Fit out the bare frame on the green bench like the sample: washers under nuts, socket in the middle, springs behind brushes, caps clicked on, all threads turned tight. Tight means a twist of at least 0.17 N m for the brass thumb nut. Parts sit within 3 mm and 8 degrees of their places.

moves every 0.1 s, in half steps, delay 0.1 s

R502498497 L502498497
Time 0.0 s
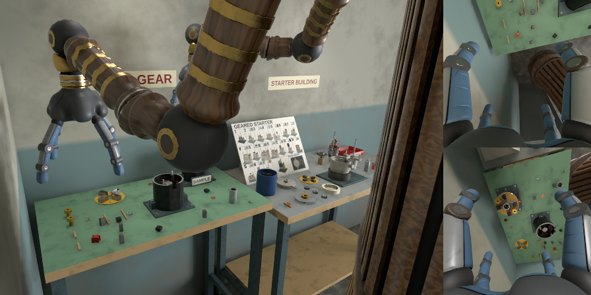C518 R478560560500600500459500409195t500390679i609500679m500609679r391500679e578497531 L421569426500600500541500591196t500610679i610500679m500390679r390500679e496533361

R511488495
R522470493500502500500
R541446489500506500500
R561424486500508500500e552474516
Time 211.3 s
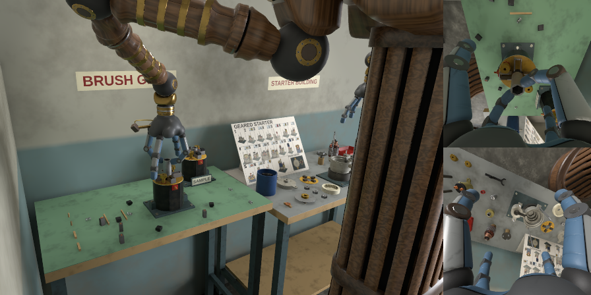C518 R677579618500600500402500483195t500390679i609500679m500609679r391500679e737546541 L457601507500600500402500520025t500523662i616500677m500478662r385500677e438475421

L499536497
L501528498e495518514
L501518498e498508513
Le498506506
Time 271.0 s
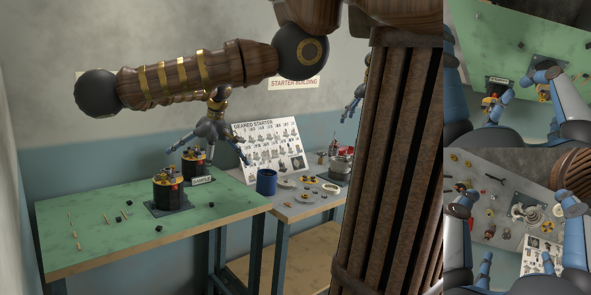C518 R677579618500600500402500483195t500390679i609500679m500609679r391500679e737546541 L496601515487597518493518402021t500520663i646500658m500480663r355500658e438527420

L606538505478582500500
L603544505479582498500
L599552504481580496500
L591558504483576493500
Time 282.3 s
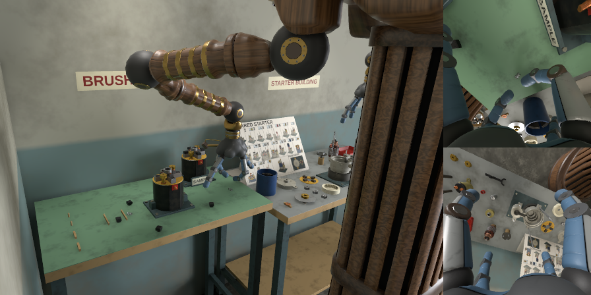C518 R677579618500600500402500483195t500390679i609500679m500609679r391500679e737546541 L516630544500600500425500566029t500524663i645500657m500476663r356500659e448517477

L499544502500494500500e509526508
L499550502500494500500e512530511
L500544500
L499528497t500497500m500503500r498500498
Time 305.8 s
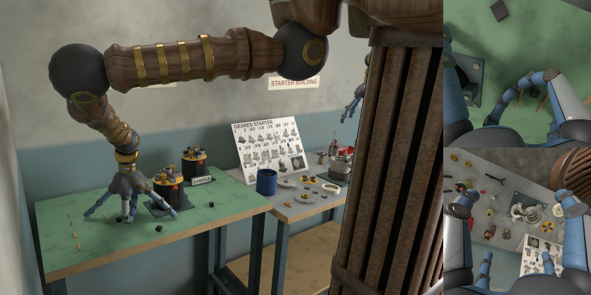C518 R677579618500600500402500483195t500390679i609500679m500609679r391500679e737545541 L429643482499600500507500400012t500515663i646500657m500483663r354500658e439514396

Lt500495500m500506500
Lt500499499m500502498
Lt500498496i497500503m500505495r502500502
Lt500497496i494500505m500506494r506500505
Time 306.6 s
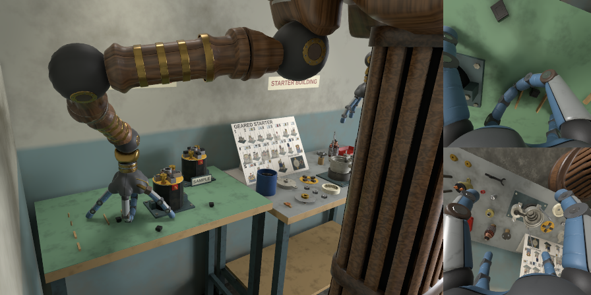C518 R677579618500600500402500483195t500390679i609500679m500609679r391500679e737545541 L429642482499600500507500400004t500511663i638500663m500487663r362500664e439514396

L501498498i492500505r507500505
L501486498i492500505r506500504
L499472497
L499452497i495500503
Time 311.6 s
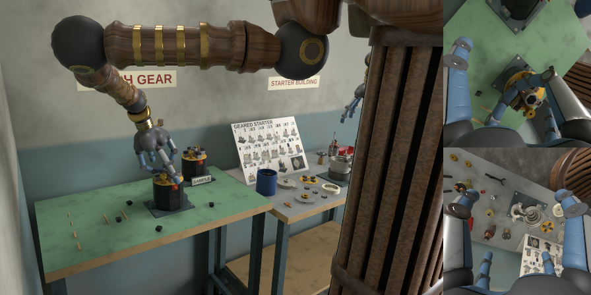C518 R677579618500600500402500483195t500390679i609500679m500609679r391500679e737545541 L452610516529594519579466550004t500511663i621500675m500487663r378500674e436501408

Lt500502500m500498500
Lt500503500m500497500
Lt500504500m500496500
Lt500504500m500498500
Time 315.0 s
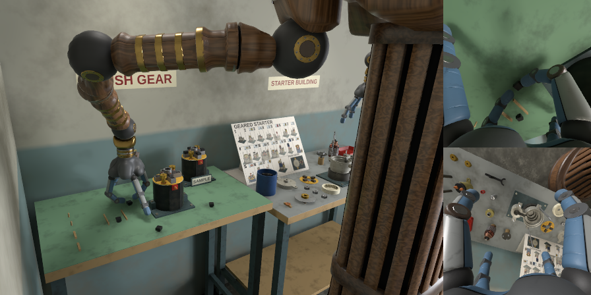C518 R677579618500600500402500483195t500390679i609500679m500609679r391500679e737545540 L420640508500600500574500567028t500524663i646500658m500476663r356500659e435507425

L501502498t500495500m500505500
Lt500495500m500506500
Lt500495500m500506500
Lt500495500m500506500
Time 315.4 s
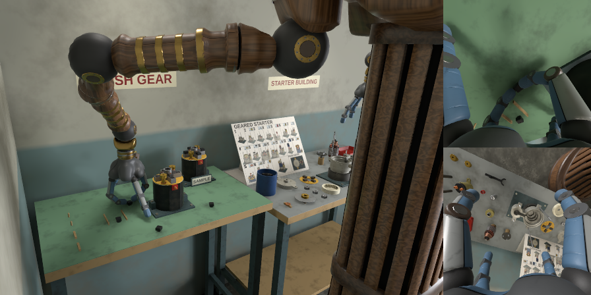C518 R677579618500600500402500483195t500390679i609500679m500609679r391500679e737545540 L420641508499600500574501567016t500518663i646500658m500482663r356500659e435508425

Lt500495500m500506499
Lt500499498i499500501m500503497r499500499
Lt500497496i495500504m500506494r503500502
Li493500506r506500505
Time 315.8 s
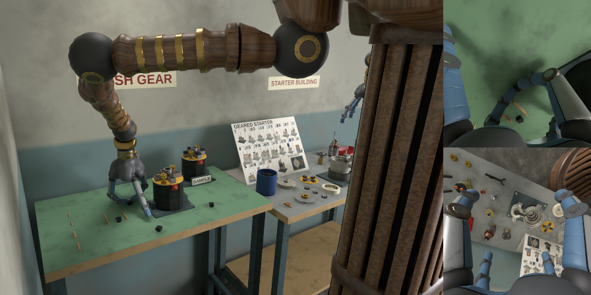C518 R677579618500600500402500483195t500390679i609500679m500609679r391500679e737545540 L420641508499600500574501567012t500516664i646500658m500484664r356500660e435508425

Lt500495497i492500506m500507496r507500506
Li492500506m500506497r505500504
Li492500506r503500502
Li492500505r503500502
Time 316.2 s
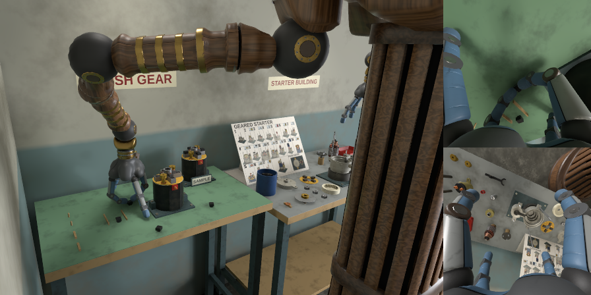C518 R677579618500600500402500483195t500390679i609500679m500609679r391500679e737545540 L420641508499600500574501567011t500515663i636500666m500485663r365500667e435508425

Li492500505
Re491512506 L499500497i493500504r503500502
L499492497i492500504r503500502
L501478498
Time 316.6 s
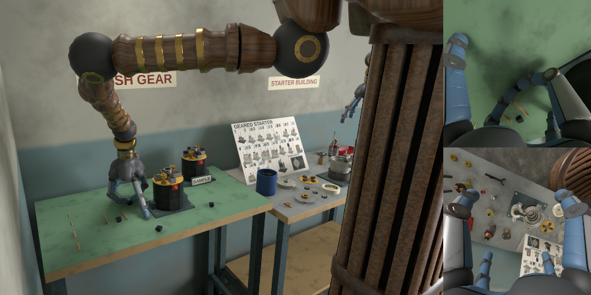C518 R677579618500600500402500483195t500390679i609500679m500609679r391500679e736546540 L420641508499600500574501567011t500515663i627500671m500485663r368500669e435508425

L501456498
L502434497i498500501r502500501e498456492
Re499496504 L508410498501502498500e499440487
L517394504501504498500e502432487
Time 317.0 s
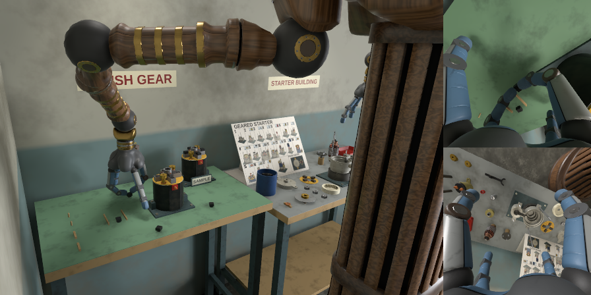C518 R677578618500600500402500483195t500390679i609500679m500609679r391500679e736546540 L420629508499600500574501567011t500515663i622500674m500485663r371500671e434502423

L543396512501508496500r503500501e504436491
L567404519502512494500e505442496
L585420524503514492500r504500502e505454503
L593436527505514493500r505500502e505464511
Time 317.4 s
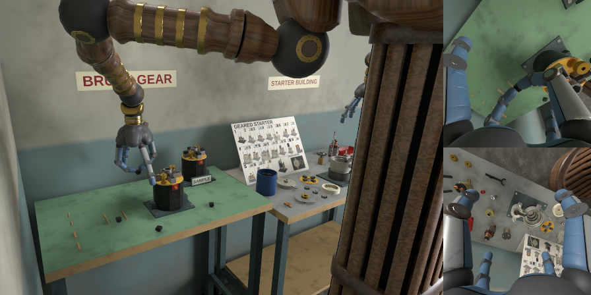C518 R677579618500600500402500483195t500390679i609500679m500609679r391500679e736546540 L431608511501600502579498561011t500515663i621500674m500485663r375500672e435487420

L594460525503512495500e503478521
L585486524503510495500e500494524
L553512514e497516522
L521528505499502497500e496524517
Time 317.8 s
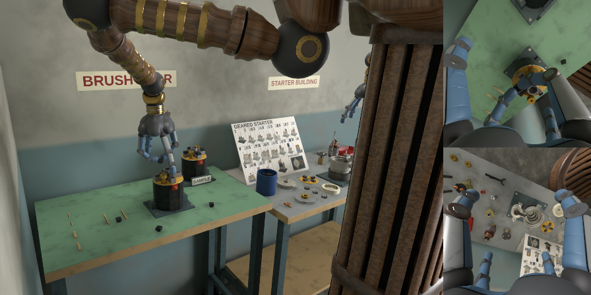C518 R677579618500600500402500483195t500390679i609500679m500609679r391500679e736546540 L450601517504600504584494555011t500515663i621500674m500485663r379500674e436480423

L504526498
L499516497
hold
hold
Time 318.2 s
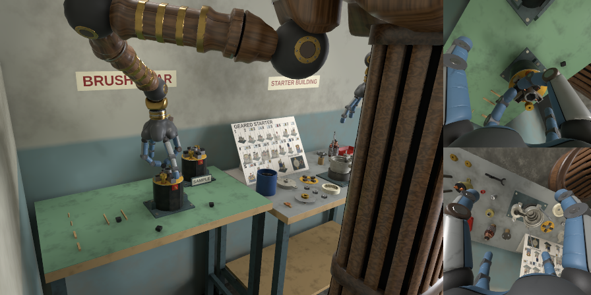C518 R677579618500600500402500483195t500390679i609500679m500609679r391500679e736546540 L451606517505600503584494554011t500515663i621500674m500485663r379500674e436484425

hold
L501500498
hold
hold
hold
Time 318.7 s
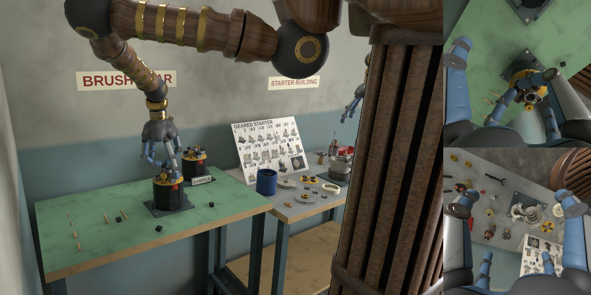C518 R677579618500600500402500483195t500390679i609500679m500609679r391500679e736546540 L451606518505600504584494554011t500515663i621500674m500485663r379500674e436484425

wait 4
L499504497501498498500
L499508494501496498500
L499508494
L499508497
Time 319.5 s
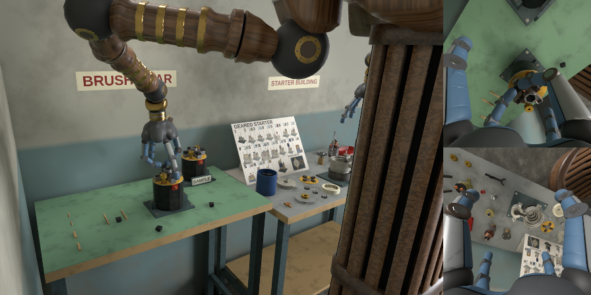C518 R677579618500600500402500483195t500390679i609500679m500609679r391500679e736546540 L451607517506600504583493555011t500515663i621500674m500485663r379500674e435485424

hold
hold
hold
Lt500498499m500503498
Lt500500501m500501500
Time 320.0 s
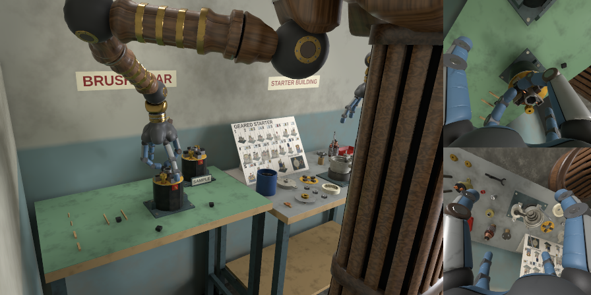C518 R677579618500600500402500483195t500390679i609500679m500609679r391500679e736546540 L451608517506600504583493556011t500515663i621500674m500485663r379500674e435486424

Lt500501500m500499500
Lt500502500m500498500
Lt500502499i502500499m500497500r498500499
Li512500493r488500493
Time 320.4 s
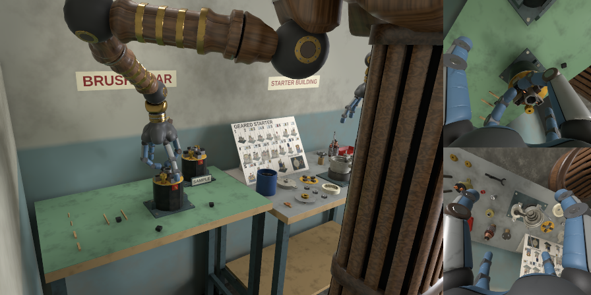C518 R677579618500600500402500483195t500390679i609500679m500609679r391500679e736546540 L451608517506600504583493556012t500516663i621500674m500485663r379500674e435486424

Li518500489r485500491
Li519500488r485500491
Li513500490r489500492
L499500497i508500494r491500493
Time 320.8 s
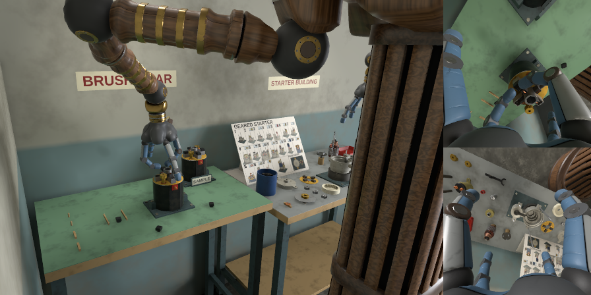C518 R677579618500600500402500483195t500390679i609500679m500609679r391500679e736546540 L451608517506600504583493556015t500517663i637500665m500482663r366500666e435486424

Li504500496r492500494
hold
L499498497i501500499r497500498
hold
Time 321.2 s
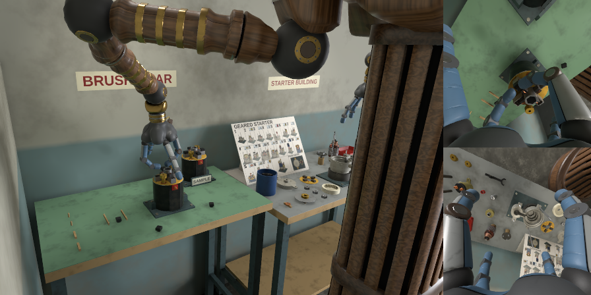C518 R677579618500600500402500483195t500390679i609500679m500609679r391500679e736546540 L451608517506600504583493556015t500517663i645500658m500482663r355500658e435486424

hold
hold
L502482497t500506500m500495499
L511466495t500507500m500494499
L543464491501506503500e505466503
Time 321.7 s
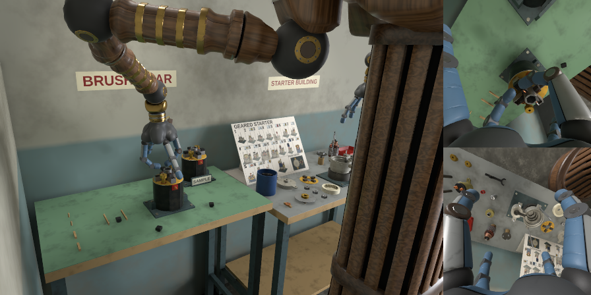C518 R677579618500600500402500483195t500390679i609500679m500609679r391500679e736546540 L451607517506600504583493556017t500518663i646500658m500482663r354500658e435485424

L578472485501514503500e506466516
L603484483498520503500
L612498482498524503500
L612516482498528503500
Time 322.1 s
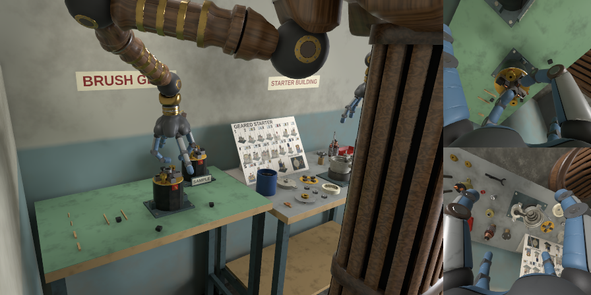C518 R677579618500600500402500483195t500390679i609500679m500609679r391500679e736546540 L466601515504600503588495548028t500524663i646500658m500476662r354500658e436478426

L607532481498528503500e498520559
L599552483498528503500e499538572
L583570484499526502500e502560572
L558580489499522502500e501570559
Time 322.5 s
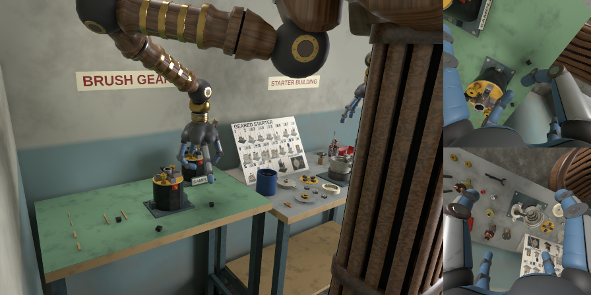C518 R677579618500600500402500483195t500390679i609500679m500609679r391500679e736546540 L489608511501600501596499529028t500524663i646500658m500476662r354500658e436483438

L532578493499516502500e501566542
L513562495e498570511
L503542495500502500500e495572482
L499522497e497560476
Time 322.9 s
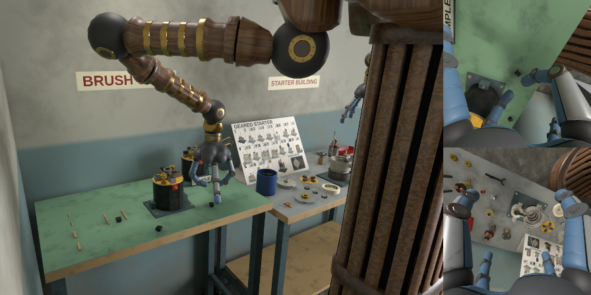C518 R677579618500600500402500483195t500390679i609500679m500609679r391500679e736546540 L498624510500600500599500517028t500524663i646500658m500476662r354500658e436498447

L499512497e499538484
Le498516492
hold
hold
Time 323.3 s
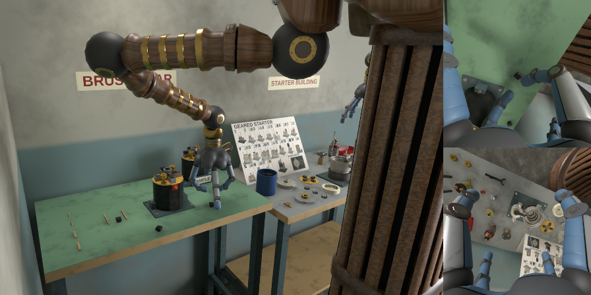C518 R677579618500600500402500483195t500390679i609500679m500609679r391500679e736546540 L498628510500600500599500517028t500524663i646500658m500476662r354500658e436507443

hold
L499514497
L499530497
L499546497500502500500e505564486
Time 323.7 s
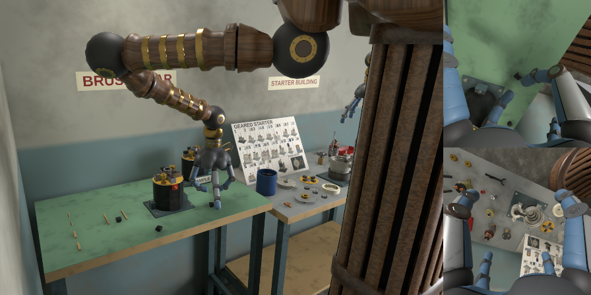C518 R677579618500600500402500483195t500390679i609500679m500609679r391500679e736546540 L498629510500600500599500517028t500524663i646500658m500476662r354500658e436508443

L499552497e507578478
L499544497e506554487
L499530497t500497500m500502500e506528502
L501514498t500495500m500504500e502510504
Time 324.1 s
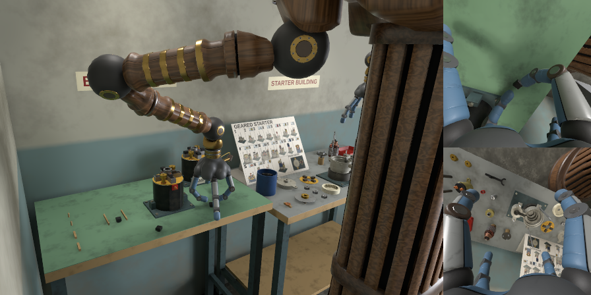C518 R677579618500600500402500483195t500390679i609500679m500609679r391500679e736546540 L498639510500600500599500516028t500524663i646500658m500476662r354500658e437520440

Lm500504500
Lt500495500m500505500
Lt500495500m500505500
Lt500495500m500505500
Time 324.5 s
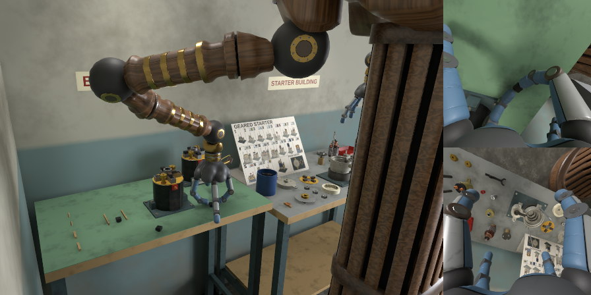C518 R677579618500600500402500483195t500390679i609500679m500609679r391500679e736546540 L498641510500600500599500516019t500519663i646500658m500480663r354500658e438521441

Lt500495500m500505500
Lt500499500m500501500
Lt500498498i498500502m500503497r501500501
Lt500497497i492500506m500505496r506500505
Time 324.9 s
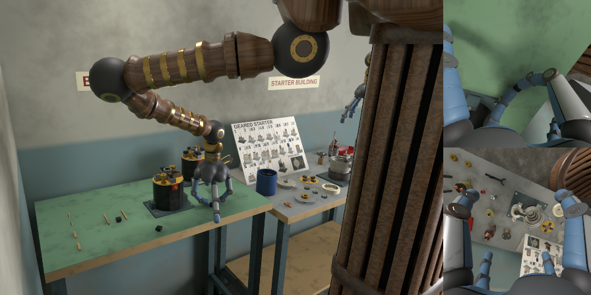C518 R677579618500600500402500483195t500390679i609500679m500609679r391500679e736546540 L498641510500600500599500516012t500515664i646500658m500483664r354500658e438521440

Lt500497497m500505496r509500507
Lt500497498i492500506m500505497r509500507
Li492500506r508500506
Li492500505r508500506
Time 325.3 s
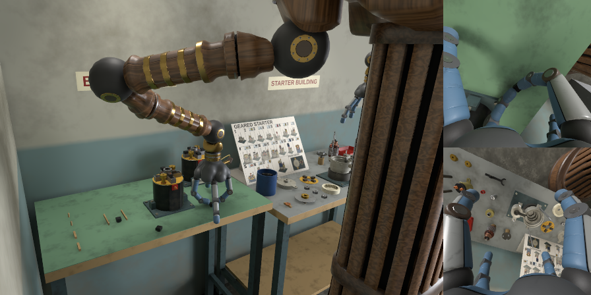C518 R677579618500600500402500483195t500390679i609500679m500609679r391500679e736546540 L498641510500600500599500516011t500514662i638500664m500484662r362500664e438521440

Li492500505r508500505
Li492500505r507500504
L499490497
L499476497500502500500i495500503r506500503
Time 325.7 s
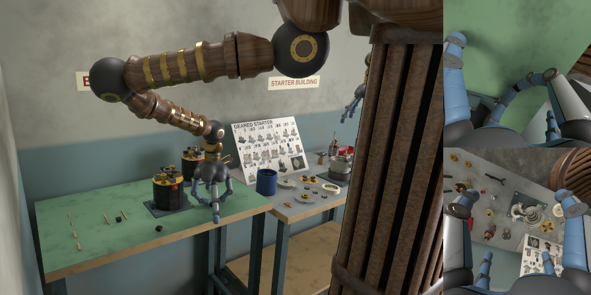C518 R677579618500600500402500483195t500390679i609500679m500609679r391500679e736546540 L498641510500600500599500516011t500514662i629500670m500484662r372500671e438521440

L499456497500510500500i495500503r506500503
L498434499502522501500e492442504
L490412500502544501500e490404508
Re499498504 L481398499502564501500e492380504
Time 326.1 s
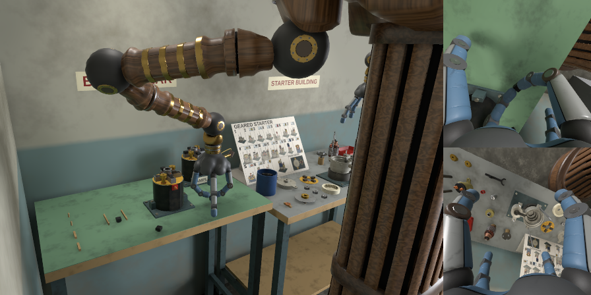C518 R677579618500600500402500483195t500390679i609500679m500609679r391500679e736546540 L497632510499600501600501508011t500515662i623500674m500484662r378500674e436514440

L467392502502574504500e498370492
L452394503502576504500e506370480
L436414505502572504500e510388468
L423436506502568504500e512412465
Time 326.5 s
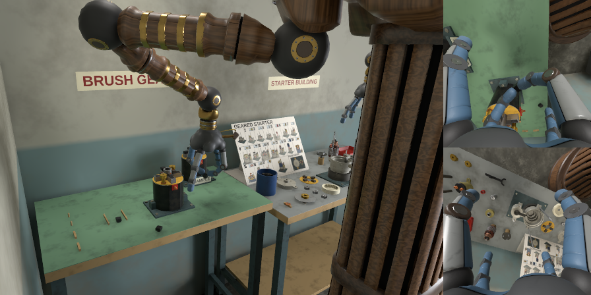C518 R677579618500600500402500483195t500390679i609500679m500609679r391500679e736546540 L491609511497600503590504457011t500515662i622500674m500484662r379500674e436486438

L415460507501562503500
L411486510499552504500
L425512507501538503500
L456528501501518503500
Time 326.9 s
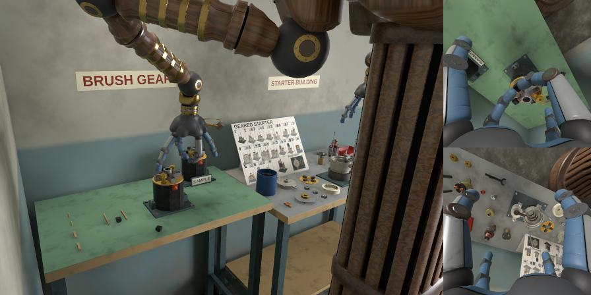C518 R677579618500600500402500483195t500390679i609500679m500609679r391500679e736546540 L473600513497600505561506421011t500515662i622500674m500484662r379500674e438473430

L481532499
L496522499e498514513
L502512497500500500500
hold
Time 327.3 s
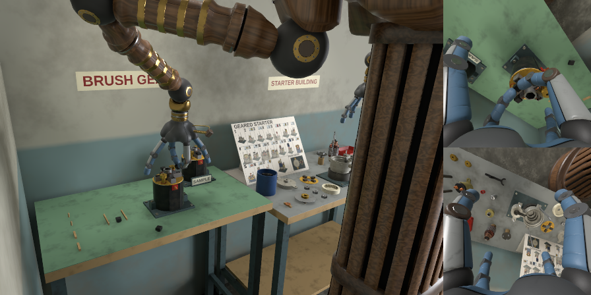C518 R677579618500600500402500483195t500390679i609500679m500609679r391500679e736546540 L467606514496600506554507416011t500515662i622500674m500484662r379500674e437476430

hold
hold
hold
hold
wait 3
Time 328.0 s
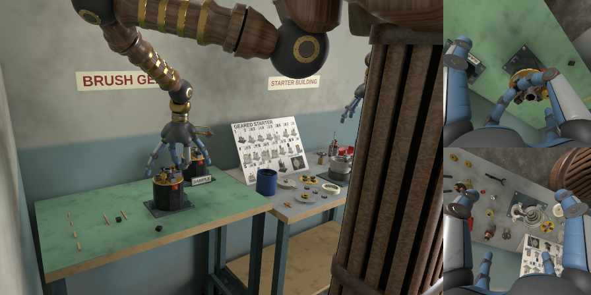C518 R677579618500600500402500483195t500390679i609500679m500609679r391500679e736546540 L467606514496600506554507416011t500515662i622500674m500484662r379500674e437477430

L499504497502498501500
L499508497502494501500
L499510497
L499508497
L499506497
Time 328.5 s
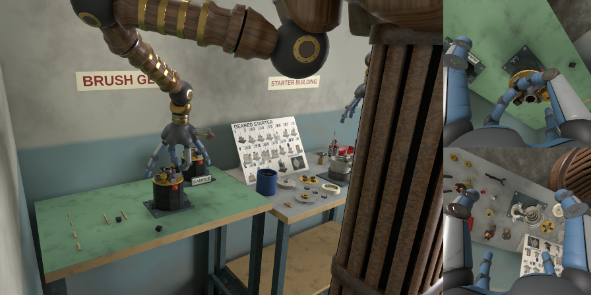C518 R677579618500600500402500483195t500390679i609500679m500609679r391500679e736546540 L467608514496600506556507418011t500515662i622500674m500484662r379500674e437478430

hold
hold
hold
Lt500498499m500503499
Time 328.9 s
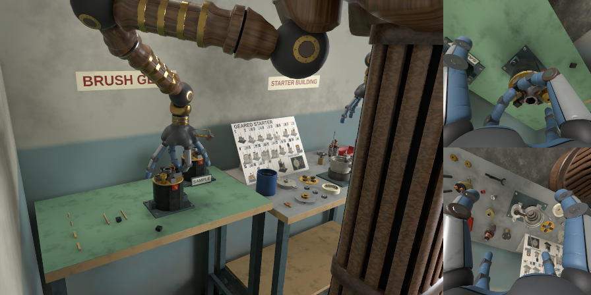C518 R677579618500600500402500483195t500390679i609500679m500609679r391500679e736546540 L467609514496600506556507417011t500515662i622500674m500484662r379500674e436479430

Lt500501500m500501500
L501498496m500499500
Lt500502500m500498499
hold
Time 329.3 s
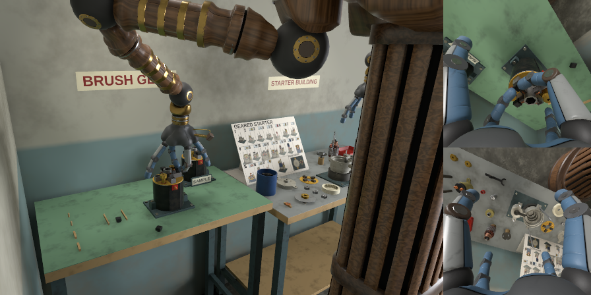C518 R677579618500600500402500483195t500390679i609500679m500609679r391500679e736546540 L467609514496600506556507417012t500515662i622500674m500484663r379500674e437479430

Lm500499500
Lt500501500i510500494r490500494
Li516500490m500500501r483500490
Li519500488r481500487
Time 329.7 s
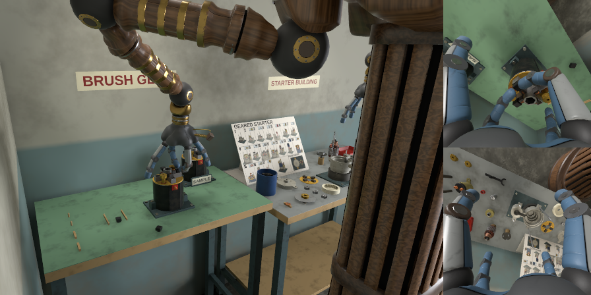C518 R677579618500600500402500483195t500390679i609500679m500609679r391500679e736546540 L467608513496600506556507417015t500516663i623500673m500482662r377500674e436479430

Li515500489r486500490
Li509500493r491500493
Li504500496r494500495
Li505500496
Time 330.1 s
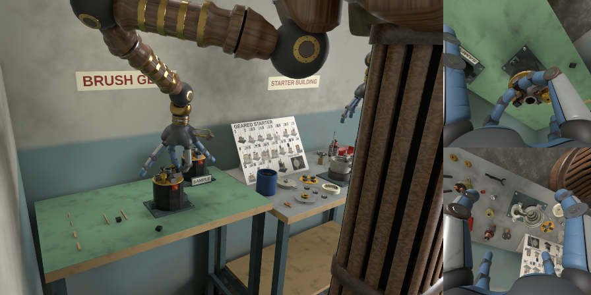C518 R677579618500600500402500483195t500390679i609500679m500609679r391500679e736546540 L467609513496600506556507417015t500517663i642500662m500482663r357500660e437479430

Lt500502500m500499500
L499486494t500507500m500494500r496500497
L500468490r497500497
L493464461500510500500r496500496e508462464
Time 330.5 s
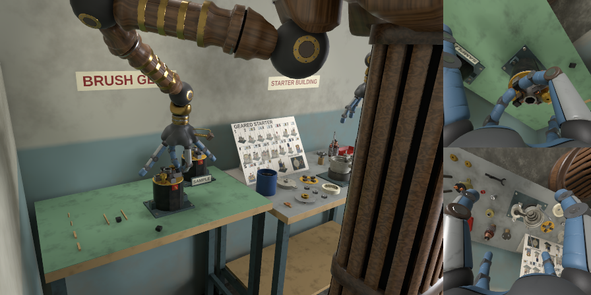C518 R677579618500600500402500483195t500390679i609500679m500609679r391500679e736546540 L467608513496600506556507417019t500519663i646500658m500481663r358500661e437478430

L488470426498520499500r499500499e508470428
L482482398496532499500r499500499e507496394
L477496388496542499500
L476512387496546499500e516516388
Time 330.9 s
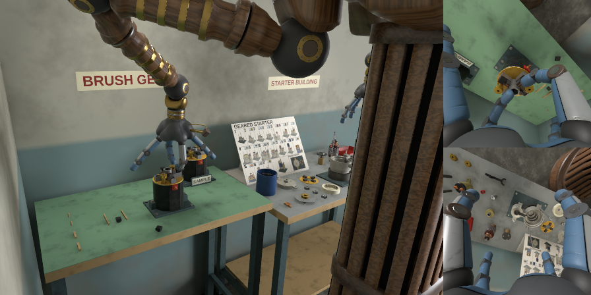C518 R677579618500600500402500483195t500390679i609500679m500609679r391500679e736546540 L465601500496600505543506410028t500524663i646500657m500477663r354500657e438472414

L479524389494548498500e519522394
L482546396494548498500e518520425
L481564407496548499500e513518453
L486576432496542499500
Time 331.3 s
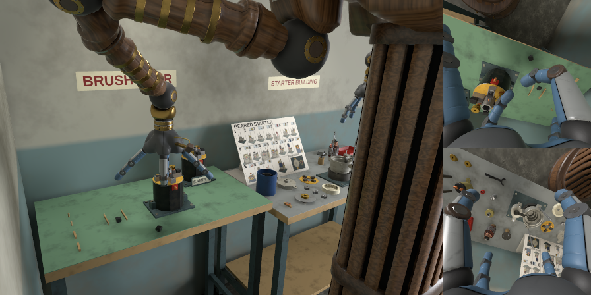C518 R677578618500600500402500483195t500390679i609500679m500609679r391500679e736546540 L460607476499600503508503400028t500524662i646500657m500476663r354500657e442475392

L492580458496532499500
L497568479497520501500e491562499
L498550492e497566483
L501530496e501552481
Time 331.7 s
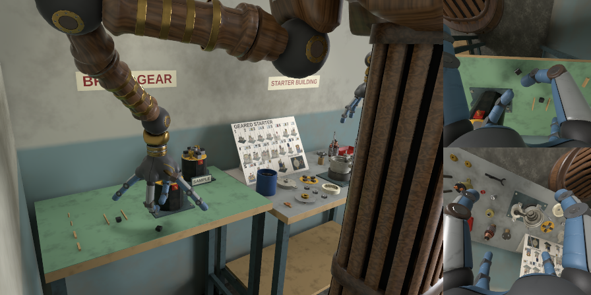C518 R677579618500600500402500483195t500390679i609500679m500609679r391500679e736546540 L458623466500600501483501401028t500524662i646500657m500476663r354500657e442485388

L501516498e499528494
L501506498e499512502
Le499504502
hold
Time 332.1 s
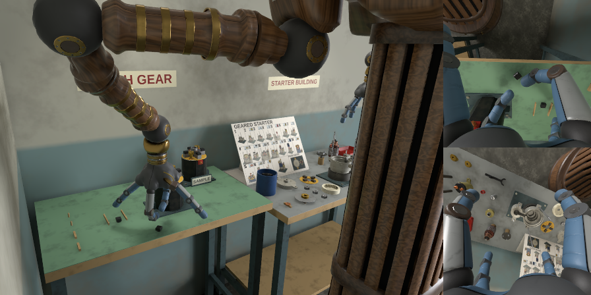C518 R677578618500600500402500483195t500390679i609500679m500609679r391500679e736546540 L458628465500600500483500401028t500524662i646500657m500476663r354500657e442492385

hold
hold
hold
L501514498
